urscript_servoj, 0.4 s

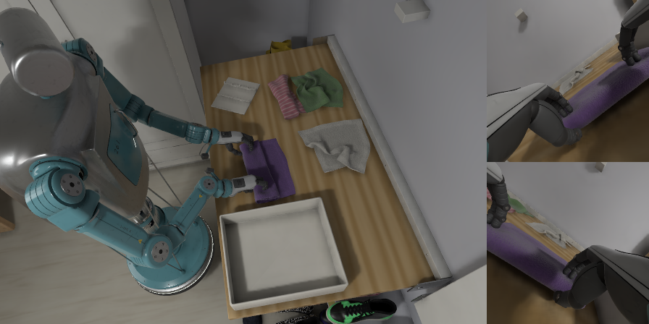R joints 27 20 -64 83 -32 -50 89, 508 -76 809, 39 11 -91, 92 -4 39, 37, tips 16 21 124, 21 73 125, 4 74 125. L joints 9 12 -36 87 -33 -37 63, 497 105 808, 39 -11 -91, -92 -5 -39, 35, tips 15 -23 124, 21 -72 125, 4 -73 125. Torso joints 394. Base. Camera 465 -670 1915, 1 55 -84, 98 -18 -11
servoj([0.4647, 0.3413, -1.1125, 1.4438, -0.5549, -0.8678, 1.5488]) # right
rq_move(157) # right
set_thumb([0.016, 0.021, 0.124]) # right
set_index([0.021, 0.073, 0.125]) # right
set_middle([0.004, 0.074, 0.125]) # right
servoj([0.1559, 0.2062, -0.6200, 1.5231, -0.5761, -0.6523, 1.1019]) # left
rq_move(162) # left
set_thumb([0.015, -0.023, 0.124]) # left
set_index([0.021, -0.072, 0.125]) # left
set_middle([0.004, -0.073, 0.125]) # left
set_torso([0.394])
set_base([0.000, 0.000, 0.0000])

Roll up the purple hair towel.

servoj([0.4658, 0.3339, -1.1049, 1.4317, -0.5628, -0.8630, 1.5593]) # right
rq_move(181) # right
set_thumb([0.016, 0.027, 0.123]) # right
set_index([0.021, 0.068, 0.124]) # right
set_middle([0.004, 0.070, 0.125]) # right
servoj([0.1591, 0.1987, -0.6151, 1.5113, -0.5969, -0.6402, 1.1101]) # left
rq_move(239) # left
set_thumb([0.016, -0.035, 0.122]) # left
set_index([0.021, -0.063, 0.124]) # left
set_middle([0.004, -0.066, 0.124]) # left
